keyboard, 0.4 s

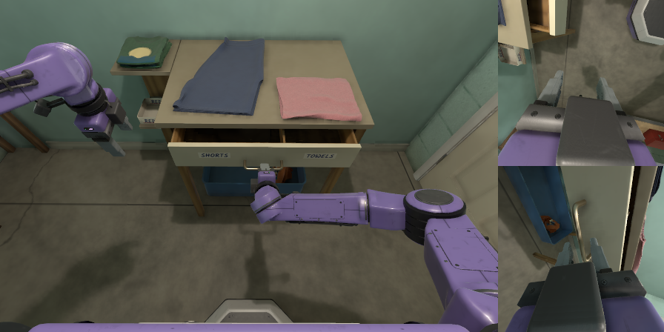R 51 672 444, 0 53 85, 0 -85 53, 36. L -312 443 391, 0 99 14, -1 14 -99, 66. Base. Head 0 55. Camera 1405, 0 82 57, 100 0 0

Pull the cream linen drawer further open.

R> f18 w29
